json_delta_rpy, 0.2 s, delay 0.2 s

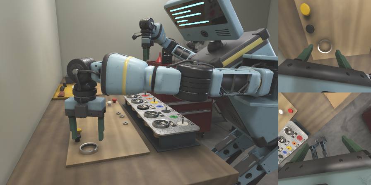R 448 -324 1077, 0 0 -100, -22 -98 0, 110. L 684 353 879, 1 -2 -100, -99 14 -1, 75. Base. Camera 544 912 1152, -4 -97 -24, -100 4 0

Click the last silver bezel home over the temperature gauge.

{"left": {"position": {"x": -0.9, "y": 1.5, "z": -15.9}, "rotation": {"roll": 0.5, "pitch": 0.5, "yaw": 0.0}}}
